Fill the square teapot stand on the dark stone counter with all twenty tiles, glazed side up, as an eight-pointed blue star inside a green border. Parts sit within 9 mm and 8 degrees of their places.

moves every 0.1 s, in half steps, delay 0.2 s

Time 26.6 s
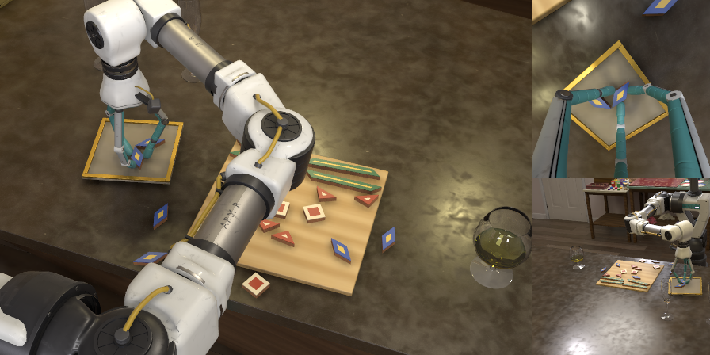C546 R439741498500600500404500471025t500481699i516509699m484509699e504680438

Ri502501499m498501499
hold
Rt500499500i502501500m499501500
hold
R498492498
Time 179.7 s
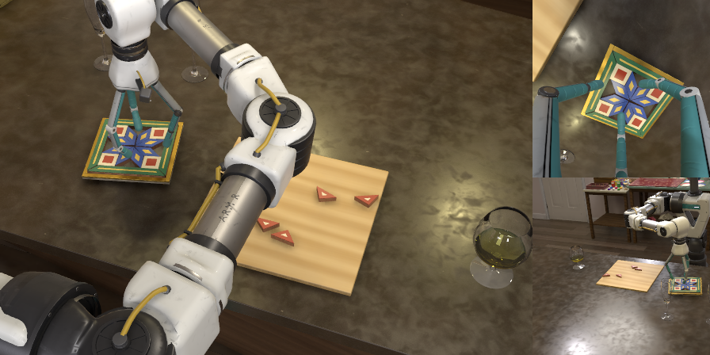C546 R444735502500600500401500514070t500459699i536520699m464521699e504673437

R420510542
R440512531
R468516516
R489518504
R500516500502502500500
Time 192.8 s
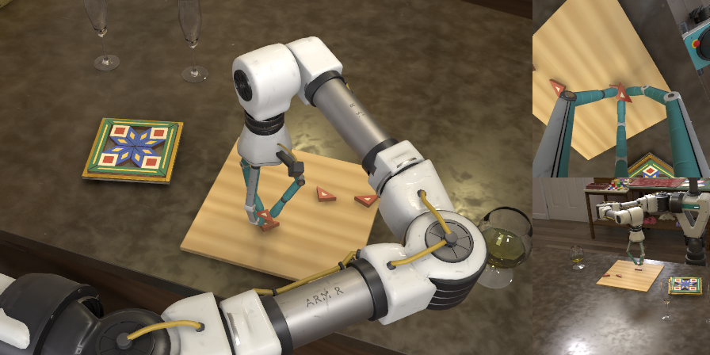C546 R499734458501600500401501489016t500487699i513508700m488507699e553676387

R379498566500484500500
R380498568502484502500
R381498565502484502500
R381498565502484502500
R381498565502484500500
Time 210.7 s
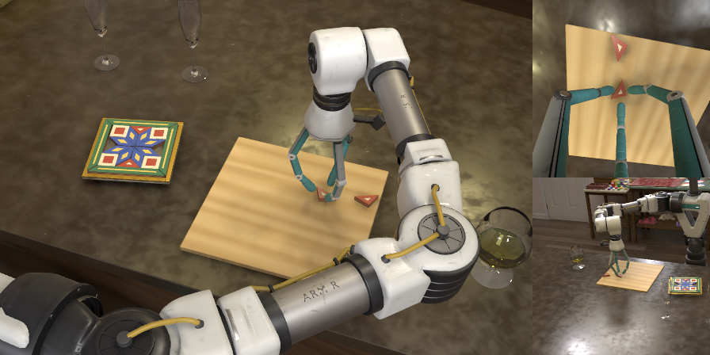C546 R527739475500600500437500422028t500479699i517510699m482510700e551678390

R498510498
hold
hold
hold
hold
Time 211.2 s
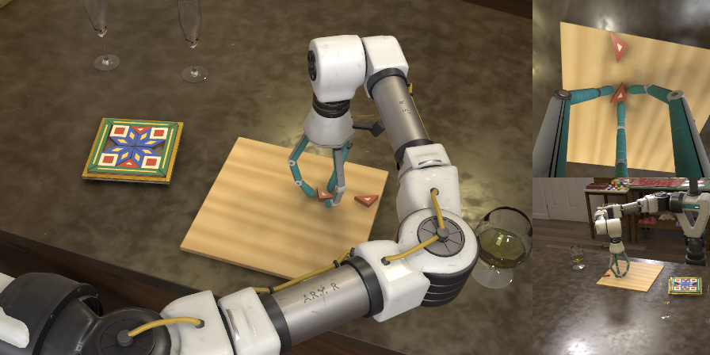C546 R527742475500600499437500422029t500479699i518510700m482510700e551679390

Rt500505500i496498500m505498500
hold
Rt500505500i496498500m504497500
Rt500505500i496497500m504497500
Rt500505500i496497500m504497500
Rt500500499i496497500m501500500
Rt500504498i496498498m505497498
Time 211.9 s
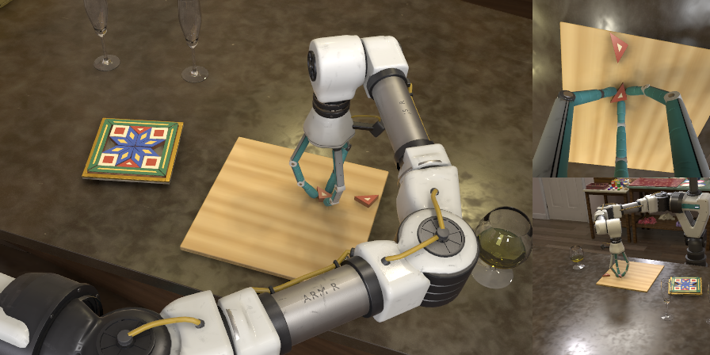C546 R527742475500600499437500422018t500485700i513508700m487508700e551679390

Ri496498498
hold
hold
R496492501
R496484501m505496498
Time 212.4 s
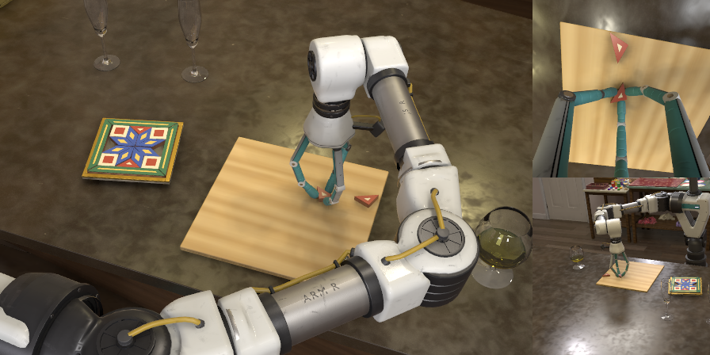C546 R527742475500600499437500422016t500486699i512507699m488508700e551679390

R490472502e497484507
R483462505500504498500
R459458511500512498500
R433462524500524500500
R406472533500532500500
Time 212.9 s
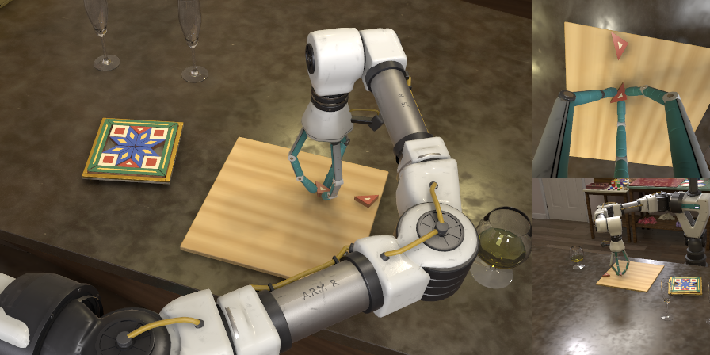C546 R526738475500600499436500423016t500486699i512507699m488507700e551677391

R387482540502538500500
R376490544502540500500
R372494545500540500500
R370496547500540502500
R370498547500540502500
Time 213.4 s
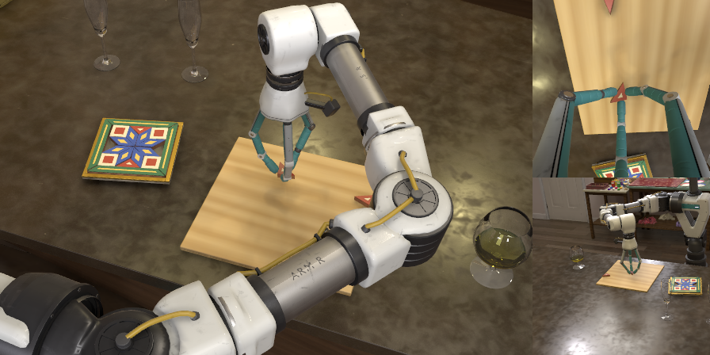C546 R506734483501600500420501440016t500486699i512507699m488507700e545675402

R370498545502542502500
R372498545502542500500
R372498545502542500500
R372498545500540500500
R376498544500540500500
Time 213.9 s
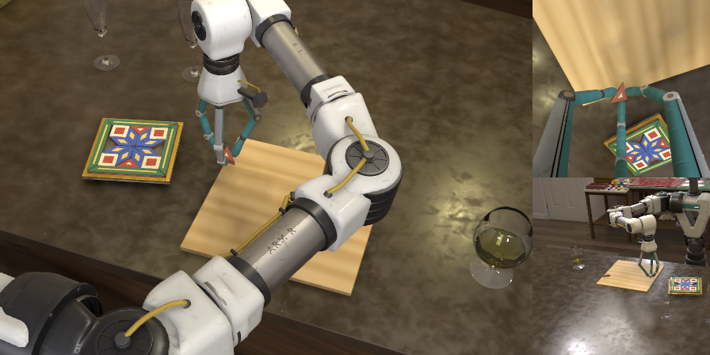C546 R478734494500600500405500468016t500486699i512507699m488507700e528674422

R381500541500540500500
R393504537502540502500
R410508532502540502500
R433514524502536502500
R456516514502526500500
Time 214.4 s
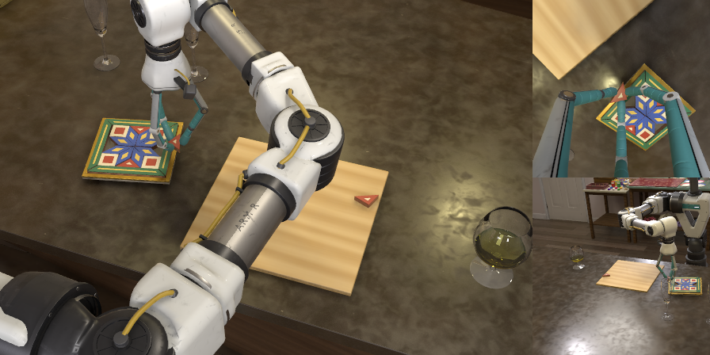C546 R454734502500600500400500496016t500486699i512507699m488507700e511674434

R475514506
hold
R494502501500502500500
hold
R498498498
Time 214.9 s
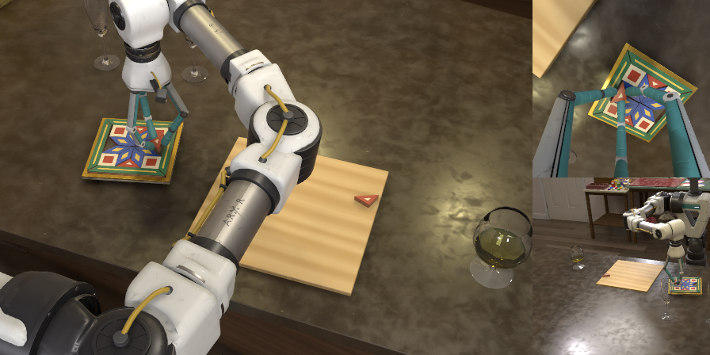C546 R449737504500600501400500508016t500486699i512507699m488507700e506675436

hold
hold
R500500498500496500500
R500504498500492500500
R500506498
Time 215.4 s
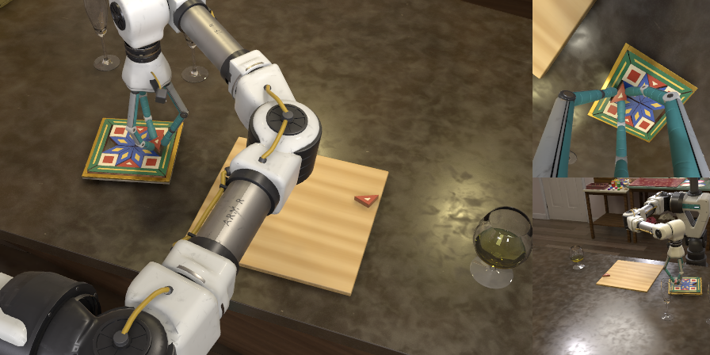C546 R449737504500600500400500508016t500486699i512507699m488507700e506675436

R498506498
R498506498t500503500i496497499m504495498
R498506498
hold
R498502498
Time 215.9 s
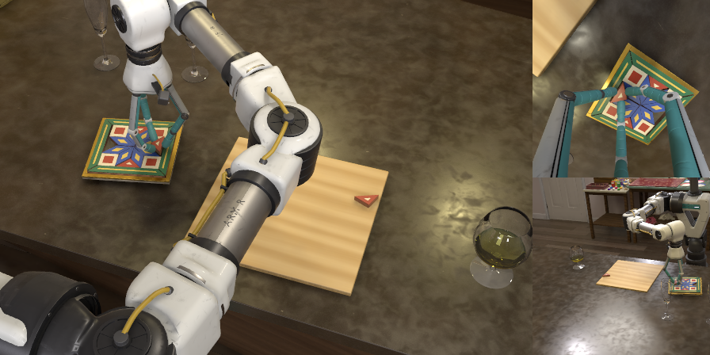C546 R449739504500600500400500505016t500485700i512507700m487507700e506676436

hold
hold
hold
R496498501500496498500i497497498m505497498
R496498501499492496500
hold
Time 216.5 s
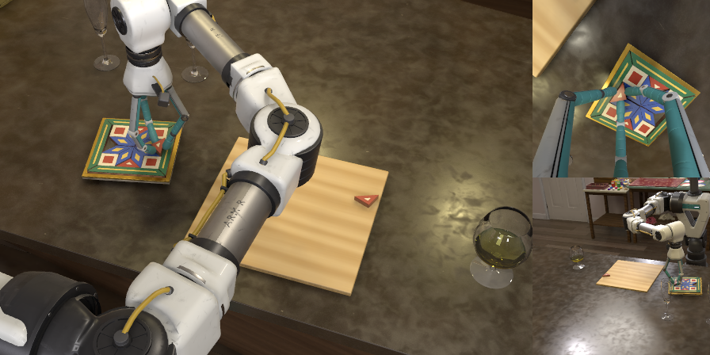C546 R449739504500600500400500505016t500485700i512507700m487506700e507676436

hold
R498498498
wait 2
Re500484500
Re500462498
Re499442496
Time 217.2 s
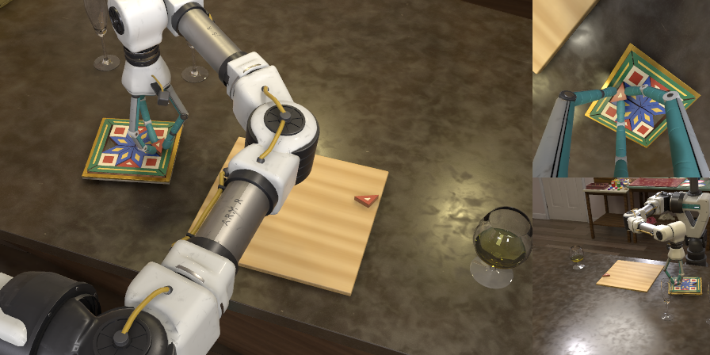C546 R449739504501600500400501501016t500485700i512506699m488506699e505676437

Re495434495
Ri497498499m503497499e493432493
R498498498e487432494
Re484432493
R498498498500506500500e483444495
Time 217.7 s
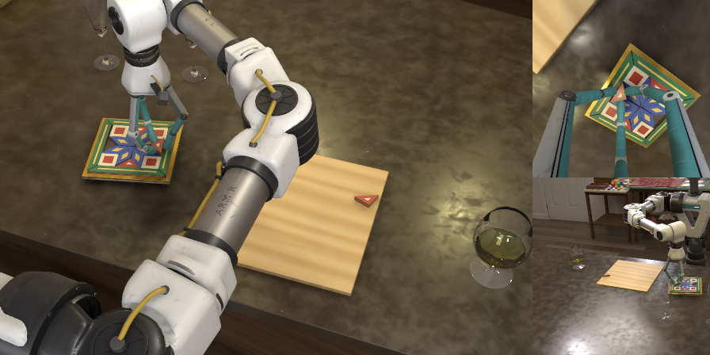C546 R449739504502600500400502501016t500485700i512506699m488506699e505665436

R498498500500522502500e489464496
R498498500500538502500
R498498500500548502500
R500498498500550500500
R498498498500552500500
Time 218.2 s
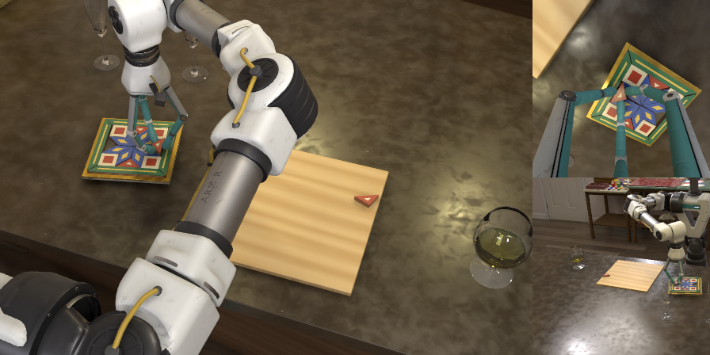C546 R449739505501600500401501511016t500485700i512506699m487506700e503654435

R498498498500552500500
R498498498500552500500
R500498498500552500500t500504498i496500499m502494498
R500498498500552500500
R500500498500552500500
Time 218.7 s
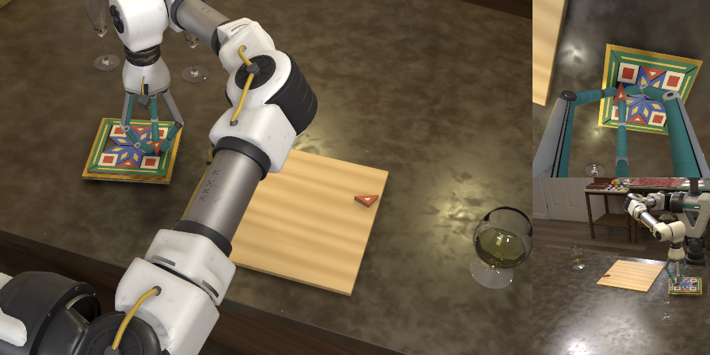C546 R449739505500600499411501545016t500485700i513505699m489509700e502653434

R500500500500552500500i494501499
R498500498500550500500e481468497
R498500498500546500500i492501498e454422490
R500500498500542498500e426394484
R500500498500542498500e407388480
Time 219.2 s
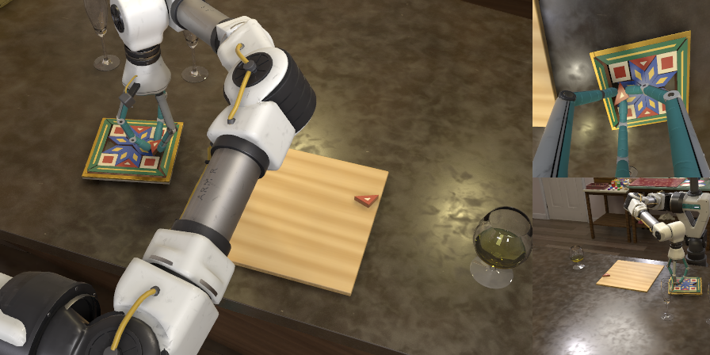C546 R449739505500600499433500574016t500487699i515506700m490510699e501651434

R504500501500544500500e406410484
R509498505500536502500e433444489
R509498507e465476496
hold
hold
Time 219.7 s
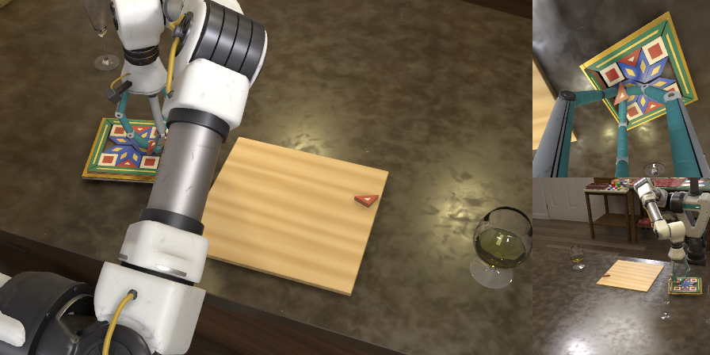C546 R448739504500600499458501591016t500487699i514508699m489509698e485630431

R500502498500500500500
hold
Ri494497499m502495500
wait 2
R498502498
R494500499
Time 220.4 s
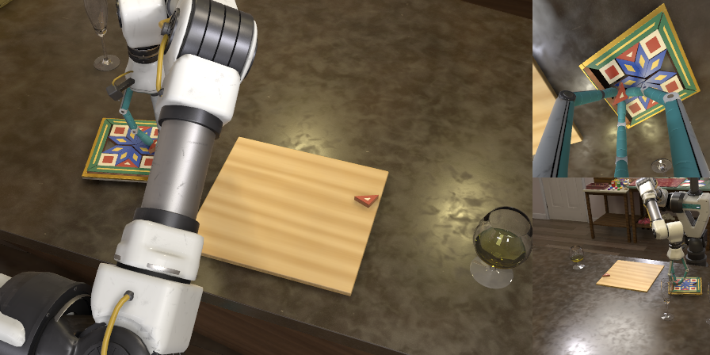C546 R449739505499600499462500593016t500487699i512509700m488508699e484629430

R492498499i495496498
R487496498
R484492499500496500500
R480488499500494500500
R478484500500486500500
R478484500502478500500e501510506
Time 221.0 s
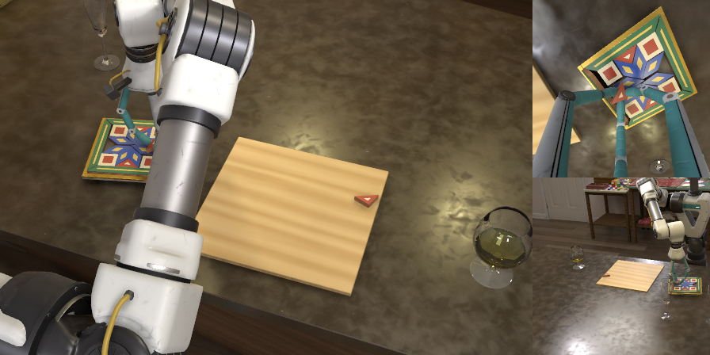C546 R448738505499600499461501592016t500486699i511508699m487507700e483629430

R480484499502466500500e514518508
R484486499502458500500i497496498m505497498
R488488500500452498500
R487492498500450498500e519530513
R488494500500448498500e520532513
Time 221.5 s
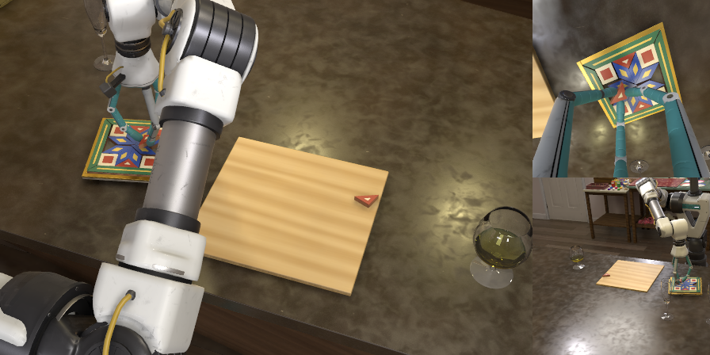C546 R444735506499600500444500583016t500485699i511508699m487506700e483630431

R490496500500448500500e522532512
R494498499500448500500t500504500i498496499m504498499e524532510
R494498499500450500500
R494498499500450500500
R496498501500452500500
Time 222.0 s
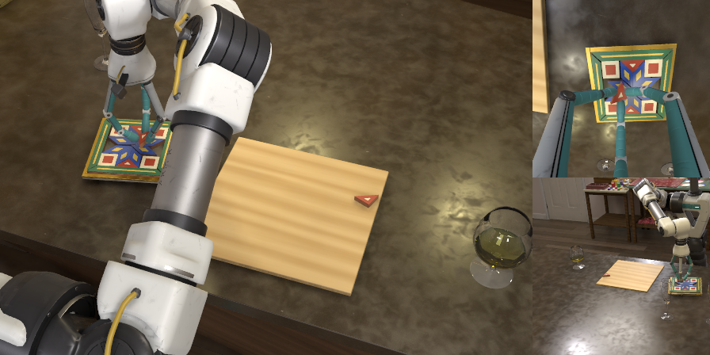C546 R442734505500600500418500557016t500485700i512507699m488507700e487634432

R496498499500456500500
R495498497500462500500
R498500498500474500500
hold
hold
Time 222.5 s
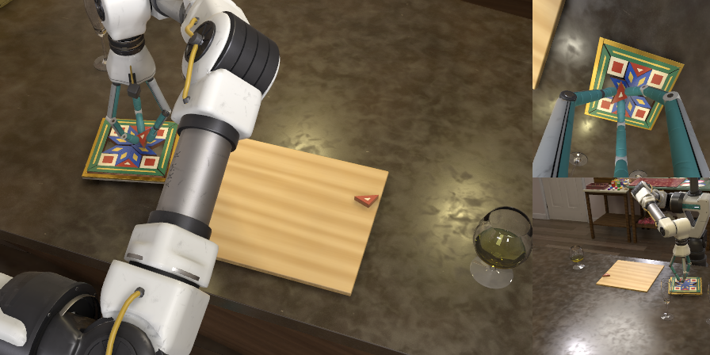C546 R442735506500600499404500527016t500485700i512507699m488507700e490638433

hold
hold
R504498497502498500500
R514500498502494500500
R526504496500482500500
R532508495500472500500
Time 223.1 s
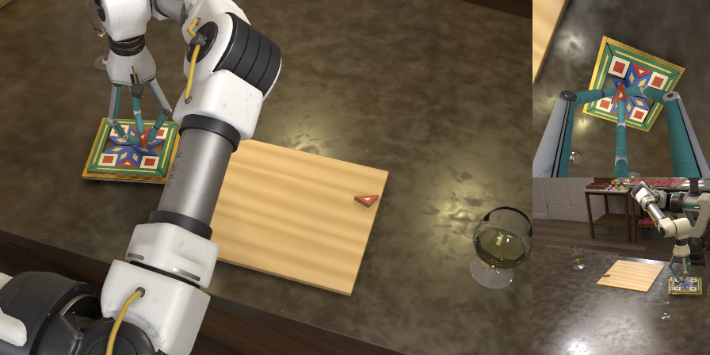C546 R443735506500600500403500524016t500485700i512507699m488507700e490637433

R530510495500472500500t500504498m503496499
R522510496500480500500
hold
R504502497
hold
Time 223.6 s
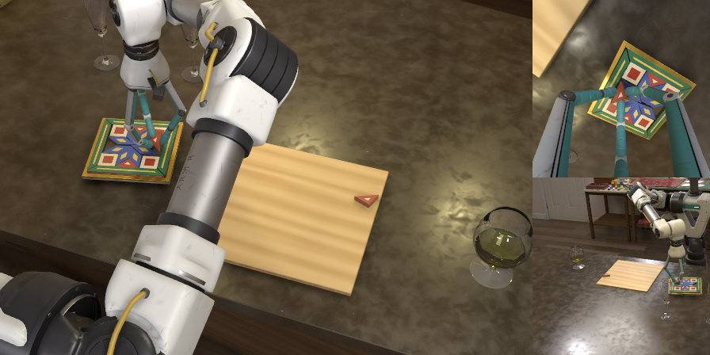C546 R448737505500600500400500509016t500485699i512507699m488506700e495639432

hold
R500500500490508502500
R501502504481514505500e492552526
R501504504481514505500
Re501544518
R498502498496504501500
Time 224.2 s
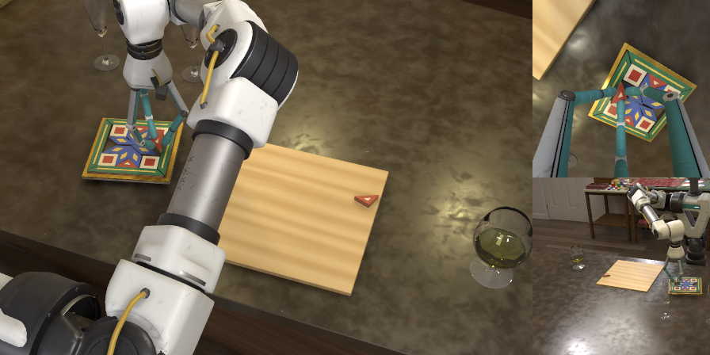C546 R449737505498600494401499513016t500485699i512507699m488506700e495644434

R497504496
R498504498
R498504498
R498502498
R498502498
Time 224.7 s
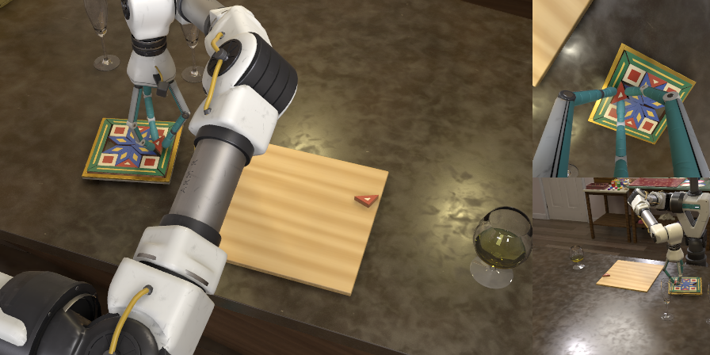C546 R449738505497599490401498516016t500485699i512507699m488506700e495646435

hold
hold
hold
R496498499500500502500
R496498499501500504500
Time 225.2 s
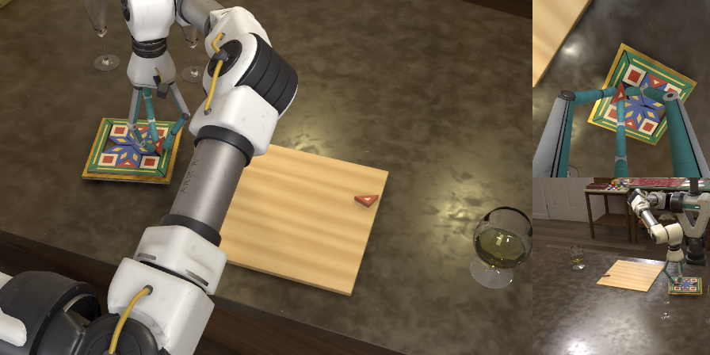C546 R449739505497600491401498516016t500485699i512507699m487506700e495647435

hold
hold
hold
hold
hold
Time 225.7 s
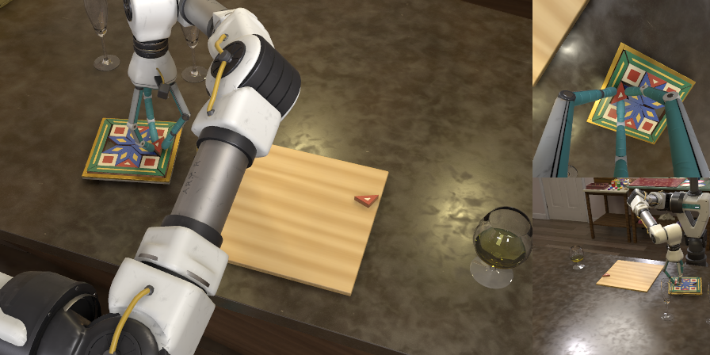C546 R449739505495599491401496516016t500485699i512507699m487506700e496647435

R498500498
hold
hold
R498500498
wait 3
Rt500502499i499498499m502499499
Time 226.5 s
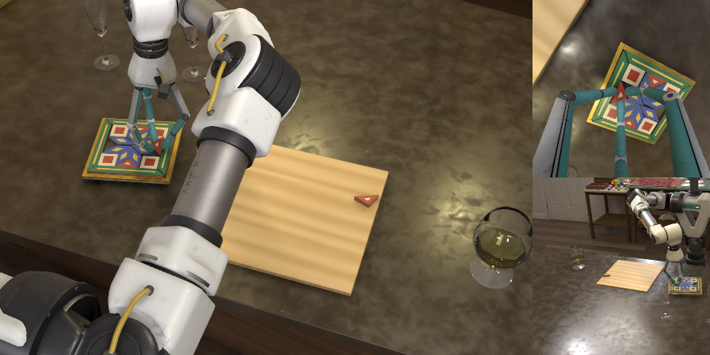C546 R449739505495599491401496516016t500485699i512507699m488506700e496647435

Rt500501500i499500500m500500501
Rt500499500i501501500m499501500
Rt500498500i502501500m498501500
Rt500498500i502501500m497501500
R498500498
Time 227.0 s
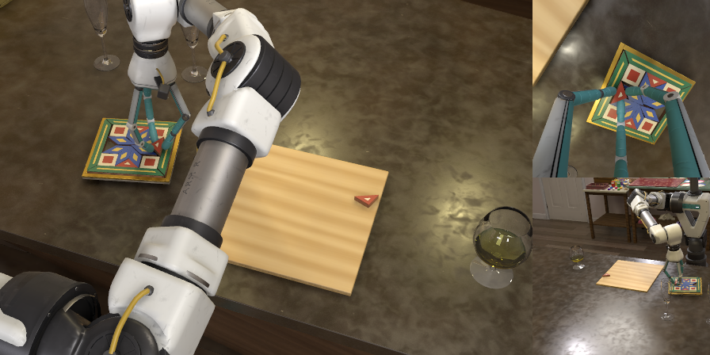C546 R449739505495599491401496516018t500483700i513507699m487507700e496647435

R498496498t500498500m497502501
R498490498
R496484499502500498500m497502501
R491480495508500497500t500501500m497501500
R486482492513500494500i501501500m499501500
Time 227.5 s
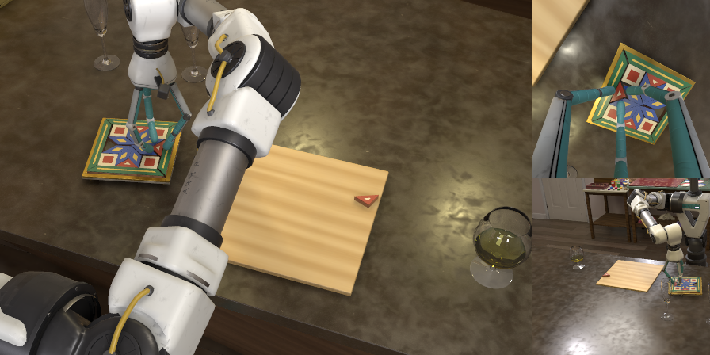C546 R449739505495599491401497516022t500481699i514508699m485508700e496647435

R484488491517500491500
R487494494515500491500m501500500
R491498495
hold
hold
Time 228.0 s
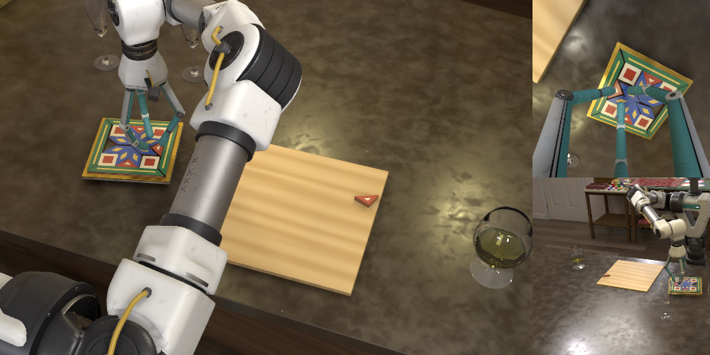C546 R447736504500600500401500515023t500482699i515509699m484509700e496641433

hold
R489498496t500505500i496498500m505497500
R481498495
R475498494t500505500i496498500m505497500
R475498494t500505500i496498500m505497500
R481498495t500505500i496498500m504498500
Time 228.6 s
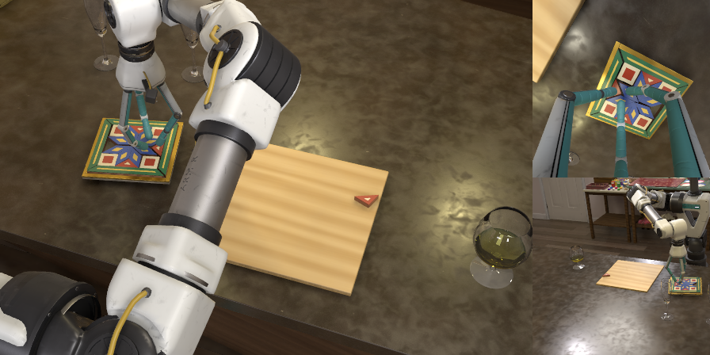C546 R446736504500600500401500516016t500486699i513507699m488507700e496641433

Rt500501500i499499500m502499499
Rt500505498i493496498m508496497
Rt500501500i499499500m501500500
Rm499501501
Rt500499501
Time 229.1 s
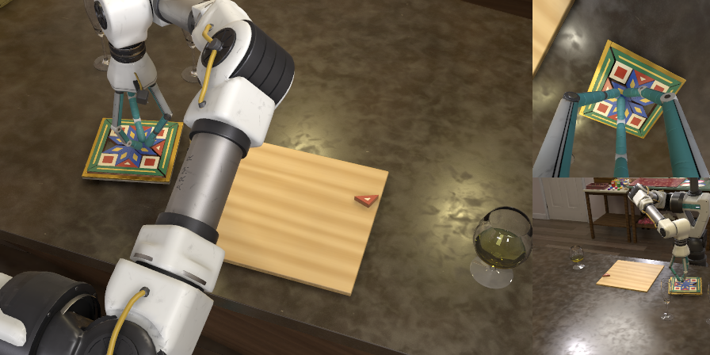C546 R443736503500600500401500515003t500492699i508505699m494503699e494640433

R500502498
R500512498
R500518498
R498518500
R500512498
R501504496
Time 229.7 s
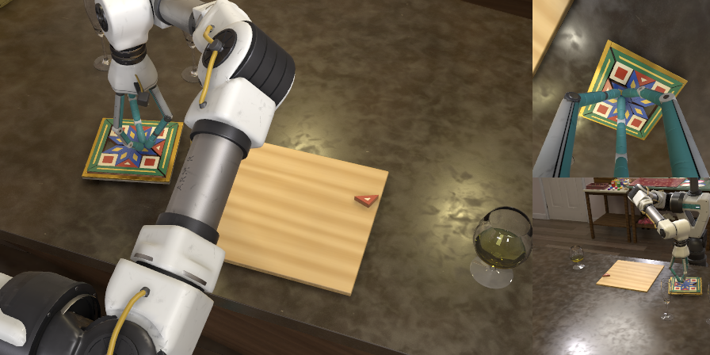C546 R443738503500600500401500515003t500492700i507504699m493504699e494641433

R505500493
R507500493
R507500493
Rt500499500m499500500
R499496496
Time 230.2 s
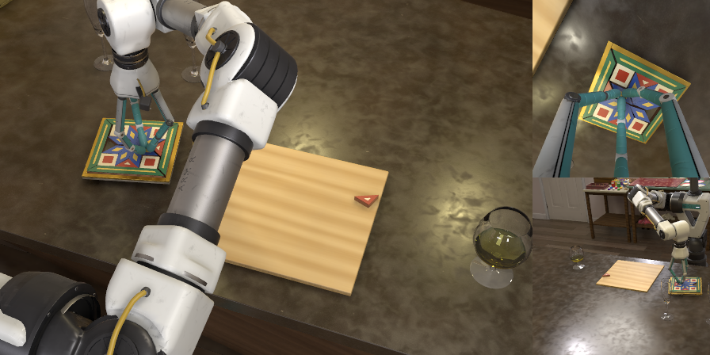C546 R444739503500600500401500516003t500492699i507504699m493504699e495641433

R498490498
R498486498
R498486498
hold
hold
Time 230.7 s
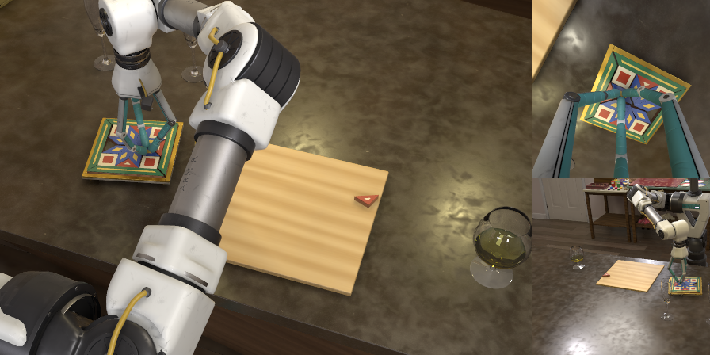C546 R445739502500600500401500515004t500491699i507504699m493504699e496641433

hold
R490492504
R481488509
R463488519
R446492526
